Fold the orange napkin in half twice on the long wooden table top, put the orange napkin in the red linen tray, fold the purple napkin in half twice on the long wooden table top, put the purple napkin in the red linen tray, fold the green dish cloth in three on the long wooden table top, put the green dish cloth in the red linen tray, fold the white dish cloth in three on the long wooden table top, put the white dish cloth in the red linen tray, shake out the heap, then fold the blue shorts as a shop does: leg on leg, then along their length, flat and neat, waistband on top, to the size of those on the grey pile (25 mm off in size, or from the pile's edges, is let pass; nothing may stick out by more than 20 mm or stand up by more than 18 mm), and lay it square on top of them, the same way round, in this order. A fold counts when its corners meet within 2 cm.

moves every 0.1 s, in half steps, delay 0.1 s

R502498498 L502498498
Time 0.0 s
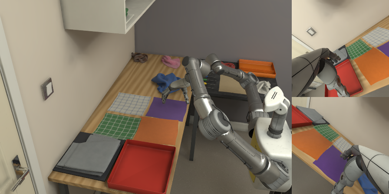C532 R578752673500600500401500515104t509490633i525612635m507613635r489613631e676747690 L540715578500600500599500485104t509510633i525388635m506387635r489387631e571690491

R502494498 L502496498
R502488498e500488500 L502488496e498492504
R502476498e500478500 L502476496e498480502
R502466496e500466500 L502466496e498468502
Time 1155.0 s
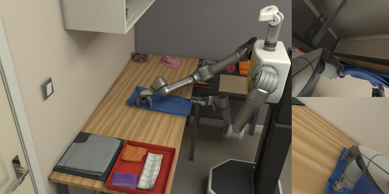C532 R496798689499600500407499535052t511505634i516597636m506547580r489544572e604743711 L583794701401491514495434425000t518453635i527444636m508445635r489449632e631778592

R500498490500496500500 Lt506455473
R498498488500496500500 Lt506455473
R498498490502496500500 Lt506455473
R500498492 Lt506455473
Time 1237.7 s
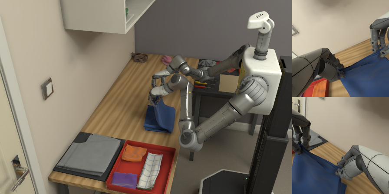C532 R516748661488598482401490511000t517539635i526554636m507555637r489552632e606748716 L512748624492598520599510489000t517459635i526444636m509442637r489449632e558752540

R466524504498500480500t506545475 L466524502498500480500t506455474
R462530504498500476500t506545475 L462528502498500476500t506455474
R460532504498500476500t506545475 L460532502498500474500t506455474
R460534504498500476500t506545475 L460534502498500474500t506455474
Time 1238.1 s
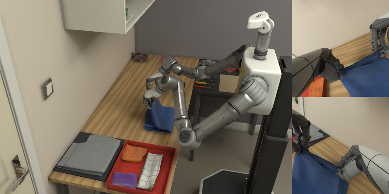C532 R509755662505598480401507511000t517539635i526554636m507555637r489552632e598744713 L505755625509598518599493489000t517459635i526444636m509442637r489449632e556749543

R462534504498500476500t506545475 L462536502498500476500t506455474m497518491
R464534504498500478500t506545475 L464538502498500478500t506455474
R466536504498500482500t506545475 L466538502500500480500t506455474
R468540502498500484500t506545475 L468538502500500484500t506455474
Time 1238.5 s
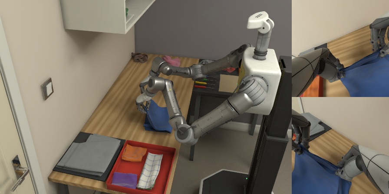C532 R501763663522595478404524510000t517539635i526553636m507555637r489552632e590740708 L497763626526595516596475489000t517458635i526444636m504444637r489449632e553747547

R470540502500500484500t506545475 L468540502498500486500t506455474
R470540504500500486500t506545475 L468542502498500486500t506455474
R470542504500500486500t506545475 L470544502500498486500t506455474
R472544502500500486500t506545475 L472542500500498486500t506455474
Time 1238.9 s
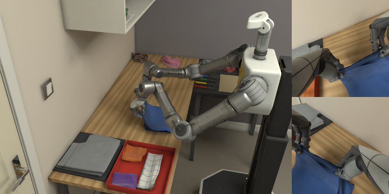C532 R495773664533592477407536510000t517539635i526553636m507555637r489552632e584736702 L491773627537592515593464490000t517458635i526444636m504444637r489449632e551744551

R474544502500500488500t506545475 L472542500498500486500t506455474
R474544502500500492500t506545475 L474544500498500490500t506455474
R476540502500500494500t506545475 L476542502500500494500t506455474
R480538502500502494500t506545475 L480540500500500494500t506455474
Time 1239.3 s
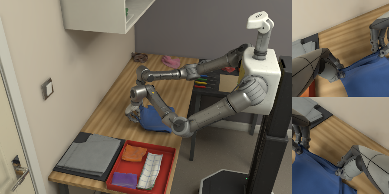C532 R489782664541588476411544509000t517539635i526553635m507555637r489552632e578732694 L485782627545588514589456490000t517458635i526444636m504444636r489449632e549741556

R484532502500502496500t506545475 L482534500500500496500t506455474
R490526502500500498500t506545475 L488526500500498498500t506455474
R494514502t506545475 L494516500500498498500t506455474
R500506500500500500500t506545475 Lt506455474
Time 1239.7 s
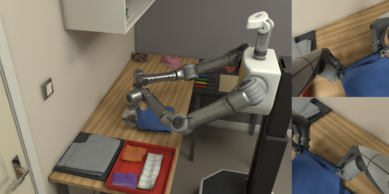C532 R486788665544587476412547509000t517539635i526553635m507555637r489552632e575730689 L482788627548586514588453491000t517458635i526444636m504444636r489449632e548740559

Rt506545475 Lt506455474
Rt506545475 L502498498t506455474
Rt506545475 Lt506455474
Rt506545475 Lt506455474
Rt506545475 Lt506455474
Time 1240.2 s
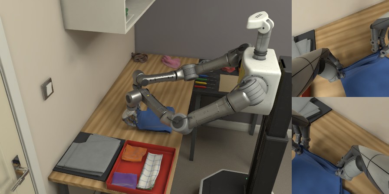C532 R486788665543587476412547510000t517539635i526553635m507555637r489552632e575730689 L482788627548587514588453491000t517458635i526444636m504444636r489449632e549740559

Rt506545475 Lt506455474
Rt506545475 Lt506455474
Rt506545475 Lt506455474
Rt506545475 Lt506455474
Rt506545475 Lt506455474
Rt506545475 Lt506456475
R502498502t504535483i495482491m499490493r500504500 L500498500t504466483i494519491m501509494r500495500
R500500502t501512495i498501498m499505498r500512501 L498500500t500489494i498501497m502496497r500488500
R498500500t499493499i500513500m499518500r500515500 L496500500500500502500t498509499i499486500m502486499r500485500
R498500500t498489500i500517499m499515499r500517500 L496500500t498514500i498483500m502485499r500483500
R498500500502500502500t498486501i500517499m499513499r500509499 L498500500t497517501i498486499m501487500r500490500
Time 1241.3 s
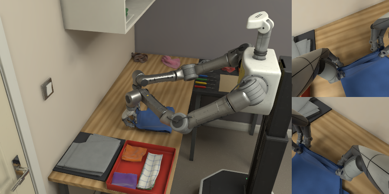C532 R485789665544587476412547509010t517538633i525562635m507566636r489565632e574729688 L481789627547587514588454491009t517460633i526436636m506435635r489436631e548739560

R498500498t499493501i500509500m500504499r500506500 L498500500t499509501i498494499m500495500r500494500
R498500498500500502500t500498500i500501500m500501500r500502500 L498500500t500502500i499500499m500500501
R498500500t500501500m500498500 L498500500500500502500t500498500i500502500m500502500
R498500500500500502500i500498500 L498502500
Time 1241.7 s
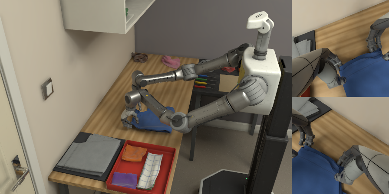C532 R484790665543587476412546510029t515528634i525574635m506573635r488573632e573729687 L480789628547587514588454491030t515472634i524427635m507427636r489427632e548739561

R498500498m500499500 L498502500
hold
hold
R504498500 L502498498
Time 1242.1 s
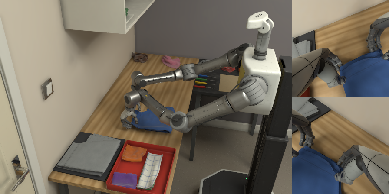C532 R483790665542587476411545510027t515529634i525572635m506572635r488573632e573728686 L479790628547587514588454491027t515471634i525428635m507428635r489427632e548738561

hold
hold
R498500500500500504500 L496500500500500504500
R490502500500500508500 L490502500502500508500
R482504502502500512500 L482504502502500514500
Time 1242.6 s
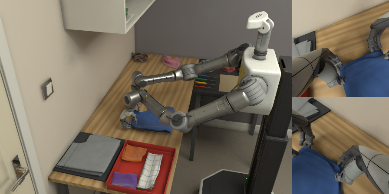C532 R481791665540589476410543510027t515529634i525572635m506572635r488573632e573728686 L477791628544588515590457490027t515471634i525428635m507428635r489427632e548738561

R476504502502500518500 L474504502502500518500
R470500502502500522500 L468502502502500522500
R468498504502500526500 L466498504502500526500e498498496
R474494504502500526500 L474494502502500526500e502504490
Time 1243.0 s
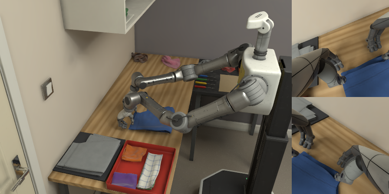C532 R474792666527594478405529510027t515529634i525572635m506572635r488573632e573730686 L470792629531594516595471490027t515471634i525428635m507428635r489427632e548739561

R486490502504500526500 L484488502504500526500
R496472500502500522500 L496474500504500522500
R504458498500500518500 L504458498502500518500
R506450500500500514500 L504450498502500512500
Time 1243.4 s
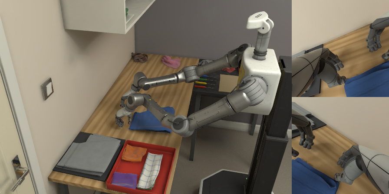C532 R471787666511597480401514510027t515529634i525572635m506572635r488573632e578735691 L467787629515597517599487489027t515471634i525428635m507428635r489427632e550742556

R506452498500500508500e504492522 L506452500502500508500
R510458500 L508456500500500502500
R516460498500500496500 L514462498500500496500
R524462498500500494500 L524464498500500494500
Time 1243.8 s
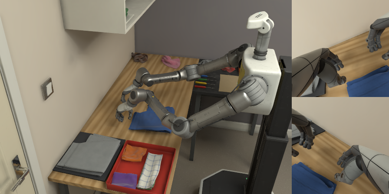C532 R473778666509598480401511511027t515529634i525572635m506572635r488573632e580734696 L468778629513598518599489489027t515471634i525428635m507428635r489427632e549741553

R530464496500500492500 L532464496498500492500
R536468496498500492500 L536466496498500492500
R536472496498500494500 L534472496
R530480496500500494500 L530480498500500494500
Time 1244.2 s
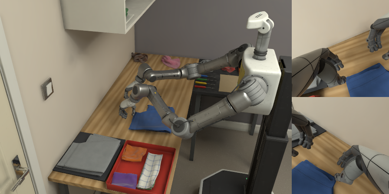C532 R479771666513597479402515511027t515529634i525572635m506572635r488573632e582734700 L475771628517597518598485490027t515471634i525428635m507428635r489427632e549742551

R524484496 L522486498
R514490498 L514490498
hold
hold
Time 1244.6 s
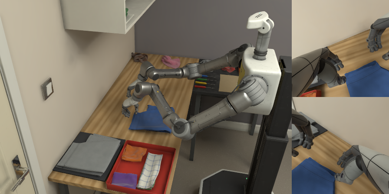C532 R482769665514597480402517511027t515529634i525572635m506572635r488573632e583734702 L478769628519597518598483490027t515471634i525428635m507428635r489427632e550742551

hold
hold
hold
R502498498
hold
R502498498
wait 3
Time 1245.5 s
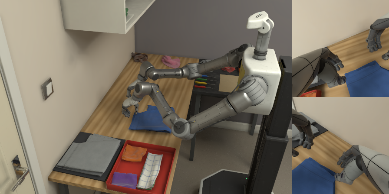C532 R482769665515597480402517511027t515529634i525572635m506572635r488573632e583734702 L478769628519597518598483490027t515471634i525428635m507428635r489427632e549742551

B493497500
B479493500
B464488501
B454484501
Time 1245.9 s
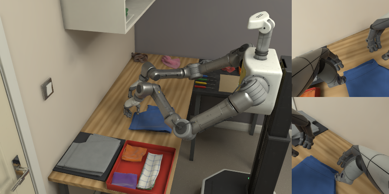C532 R489770665515597480402518511027t515529634i525572635m506572635r488573632e591734703 L486770628519596518598482490027t515471634i525428635m507428635r489427632e558742551

B451482501
R502500502498500500500 B454484500
B463487500
B478492500
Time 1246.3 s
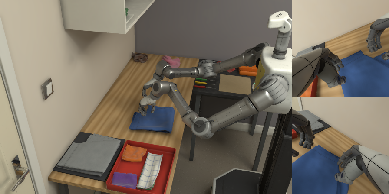C532 R511769667514597479402517511027t515529634i525572635m506572635r488573632e611734704 L508769630518597517598483490027t515471634i525428635m507428635r489427632e578742553

hold
hold
hold
hold
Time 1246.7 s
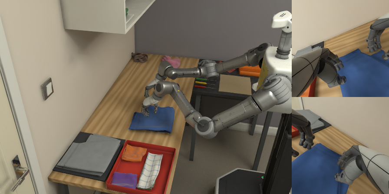C532 R512770667515597479402518511027t515529634i525572635m506572635r488573632e613734704 L508770630519597518598482490027t515471634i525428635m507428635r489427632e580742554

hold
hold
hold
hold
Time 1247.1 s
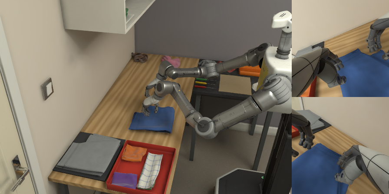C532 R513769668515597479402517511027t515529634i525572635m506572635r488573632e613734704 L509769630519597518598483490027t515471634i525428635m507428635r489427632e580742553

hold
hold
R512504500502500502500t500498500i500502500m500502500r500502500 L512504498500500502500t500502500i500498500m500498500r500498500
R522512500502502506500t499495500i500505500m500505500r500505500 L518512494498502506500t499505500i500495500m500494500r500495500
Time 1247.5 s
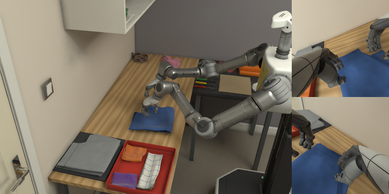C532 R513770668514597480402517511028t515529634i525573635m506572635r488573632e613735705 L509770630518597518598483490028t515471634i525427635m507428635r489427632e580743553

R532522498504502508500m500505500 L528522492498504510500
R540528498506502510500 L536528492498504512500
R548532498506504512500 L542534490496504512500
R552536498506504514500 L544536490496504514500
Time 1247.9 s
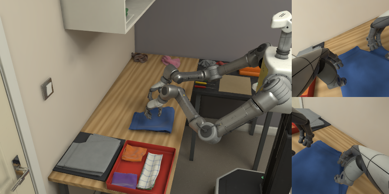C532 R520776667506598483401509513037t514524634i525577635m506577635r488578632e622744708 L515776628511598515599491488037t514476634i525423635m507422635r488422632e586749548

R550536498506504512500 L542536490496504514500
R546534498506502510500 L538534490498504512500
R536526498504502508500 L530526492498504510500
R526518500504502506500 L522518494498504506500
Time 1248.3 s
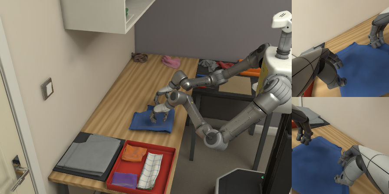C532 R529783667498599487401500516037t514524634i525577635m506577635r488578632e633752710 L523783626502599513599500485037t514476634i525423635m507422635r489422632e593756543

R514508500 L512508498
L504502500500500500500
hold
L502498498
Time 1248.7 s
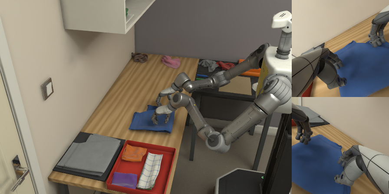C532 R531784667497599488401499516037t514524634i525577635m506577635r488578632e635753710 L524784626501599512599501484037t514476634i525423635m507422635r489422632e594757542

L502498498
R502502500 L502502498
R502508500 L502506500
R502512500 L502512500
R502516498 L502516500
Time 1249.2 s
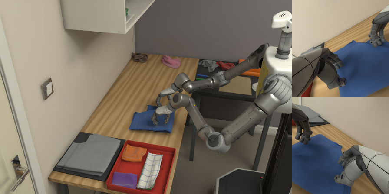C532 R531785668497599488401499516037t514524634i525577635m506577635r488578632e635754710 L524785626501599512599501484037t514476634i525423635m507422635r489422632e595758542

R502518498 L502518498
R502520500 L502520498
R500520500 L502522498
R502522498 L502522500
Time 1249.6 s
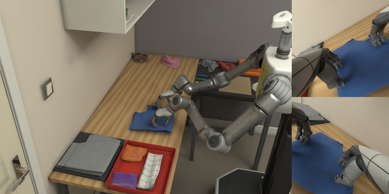C532 R531790668497599488401499516037t514524634i525577635m506577635r488578632e636755709 L524790626501599512599501484037t514476634i525423635m507422635r489422632e596759542

R502522498 L502520500e500500500
R502520500 L502520500
R502518500 L502518498
R502518500 L502518500
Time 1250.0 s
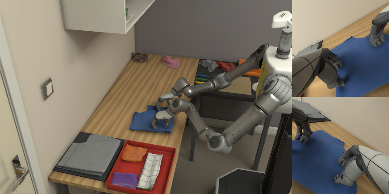C532 R531795667497599488401499516037t514524634i525577635m506577635r488578632e637757708 L524795626501599512599501484037t514476634i525423635m507422635r489422632e597760542

R502514500 L502514498t500501500
R502510500 L502512498m500500501r500499500
hold
hold
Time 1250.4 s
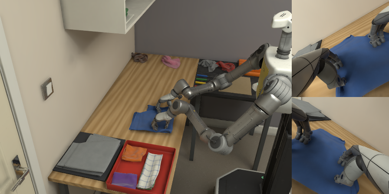C532 R531797667496599488401498516037t514524634i525577635m506577635r488578632e638757707 L524797626501599512599501484036t514475634i525423635m507422635r489422631e598760542

Lt500502500
Rr500501500 Lt500503500
Ri500501501 Lt499503501
R502504498m500501501 L502504498
R506502498 L504502498m499500500r500499500
R510502498 L508502496
R514502496500502500500r501500499e506500506 L512502496500502500500
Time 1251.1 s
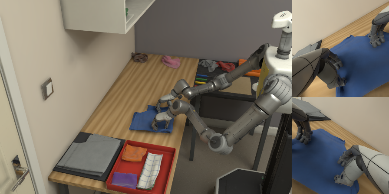C532 R531796667496599488401498516038t514524634i525578636m506578636r489579631e638758707 L524796626501599512599501484036t514475634i525423635m506423635r489422631e598760542

R518502494e508502504 L518502494t499504500
R522502494500502500500m500499500 L520502492500502500500
R526502494t500498500i501499499 L524502492500502500500
R530502492500502498500r499500501 L526502492
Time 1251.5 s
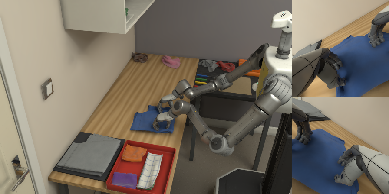C532 R534796666496599488402498517037t514525634i525578636m506579636r489579631e641759708 L527796625500599512598502483037t514476634i525423635m506422635r489422631e600761540

R530502492500504498500m500498499 L526502492500502500500m501500500
R528502492t500497500 L524502492t499504501
R524502492i499500500r500499500 L522502494500502498500
R520502494 L518502494
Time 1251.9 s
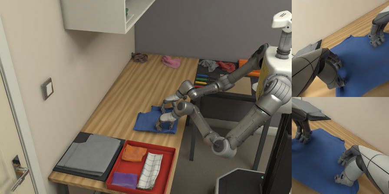C532 R540796665496599489402498519037t514525634i526577635m507578635r489579632e644761708 L532796623500599513598502481037t514476634i525423635m507422635r489422631e602763537

hold
Rr500498500
Rt500504500i500498500r500495500
Rt500509499i500495500m500498500r500495500 Lm499501500
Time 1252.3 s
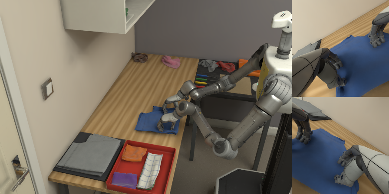C532 R541796664496599489402498519037t514524634i525577635m507578635r489578631e645761708 L533796623501599513598501481037t514476634i525423635m507422635r489422631e603763537

Rt501512498i500494499m500497500 Lt499504500
Rt500508499m500497500r500497500
Rt500504500m500496500r500496500 Lr500500501
Rt499499500i500499500m500497500
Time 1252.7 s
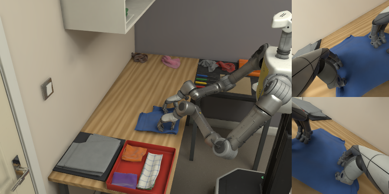C532 R541796664496599489402498519023t516534633i525571634m507575635r489573632e645761708 L533796623501599513598501481038t514476634i525423635m506423635r489422631e603763537

Rt499498501r500496500
Ri500500501
Rt499498501
Rr500498500 Lm501500500
R504502500m500498500r500498500 L504502498r500500499
R508502498500502500500 L508502498498502500500
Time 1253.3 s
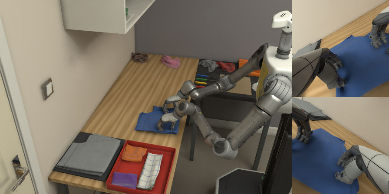C532 R541796664496599489402498519023t516533634i525571635m507573635r489569632e645761708 L533796623501599513598501481038t514476634i525423635m507423635r489422632e603763537

R514502496t499498500 L512502498
R518500496r500498499 L514502496500502500500r499499500
R522500494498502500500 L518502494
R524502494 L520502494500502500500m499500500
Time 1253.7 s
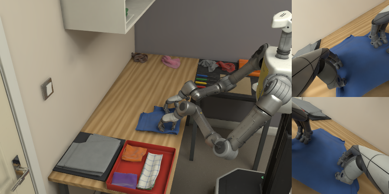C532 R544796664496599489402498520023t516532633i525571635m507572635r489567631e648763708 L535796623501599512598501480038t514476634i525423635m507423635r488422631e604764535

R526500494500504500500 L522502492500502500500
R526500492 L522502492500504500500e504502486
R526500492500504498500 L522502494e504500486
R526502492 L522502494r501499501
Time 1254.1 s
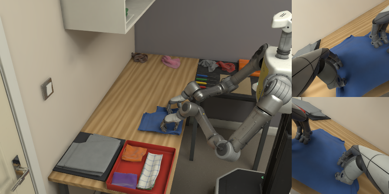C532 R549796662495599488403498522024t516532633i525571635m507572635r489567631e651765708 L539796621501599512597502478038t514476634i525423635m506422635r488422631e606764533

R528502492500502498500 L524500494500502500500t500503500
R528500492500502500500 L524502494500504500500m500500501
R526500494500504500500e512504502 L522502494500504498500
R524500494 L520502494
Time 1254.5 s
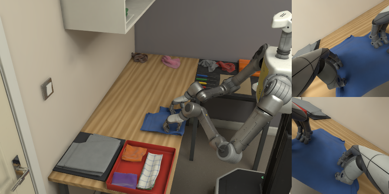C532 R554796661495599488403498524024t516532633i525571635m507572635r489567631e654766708 L543796620501599512597502476038t514476634i525423635m506422636r489421632e608765530

R520500494 L518500494500502500500
R516500494500502500500 L516500496500502500500
R514500496 L512502496m501500499r500500499
hold
